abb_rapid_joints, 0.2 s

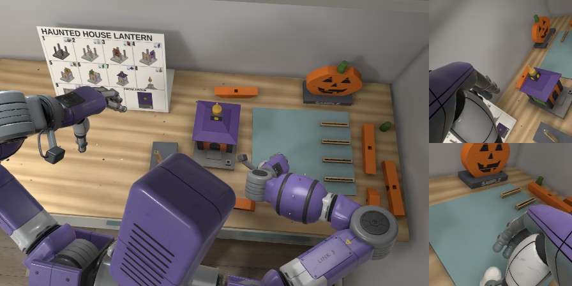R joints 122 55 -118 130 36 -84 145, 482 -208 94, 26 22 -94, 63 -78 -1, 38, tips 15 20 124, 24 73 125, 6 74 125, -10 40 66. L joints 147 55 -53 114 109 -108 43, 351 180 501, 0 0 -100, -91 42 1, 96, tips 15 12 123, 21 -106 124, 4 -106 125, -13 -107 122. Torso joints 414. Base. Camera 111 -113 1146, 36 8 -93, 20 -98 0
T_ROB_R: MoveAbsJ [122.5,54.8,-118.4,130.5,36.3,-83.7,144.8], vmax, fine, tool0;
T_ROB_R: g_MoveTo 38.3;
T_ROB_R: Set_thumb [14.6,20.1,124.1];
T_ROB_R: Set_index [24.2,73.3,125.3];
T_ROB_R: Set_middle [6.0,73.5,125.0];
T_ROB_R: Set_ring [-9.7,40.1,65.7];
T_ROB_L: MoveAbsJ [147.2,55.4,-53.4,113.7,109.4,-108.2,43.5], vmax, fine, tool0;
T_ROB_L: g_MoveTo 96.0;
T_ROB_L: Set_thumb [15.0,12.0,123.1];
T_ROB_L: Set_index [21.1,-105.7,124.2];
T_ROB_L: Set_middle [4.0,-106.2,125.3];
T_ROB_L: Set_ring [-12.5,-106.9,121.5];
Set_torso [414.0];
Set_base [0.0,0.0,0.0];

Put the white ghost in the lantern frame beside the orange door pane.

T_ROB_R: MoveAbsJ [122.0,54.9,-118.0,130.4,36.3,-83.9,144.8], vmax, fine, tool0;
T_ROB_R: g_MoveTo 38.7;
T_ROB_R: Set_thumb [14.2,19.8,124.1];
T_ROB_R: Set_index [24.1,72.5,125.5];
T_ROB_R: Set_middle [6.0,73.4,124.9];
T_ROB_R: Set_ring [-9.8,40.5,65.4];
T_ROB_L: MoveAbsJ [147.1,55.5,-53.4,113.9,109.4,-108.1,43.5], vmax, fine, tool0;
Set_base [-0.2,-0.2,0.0];
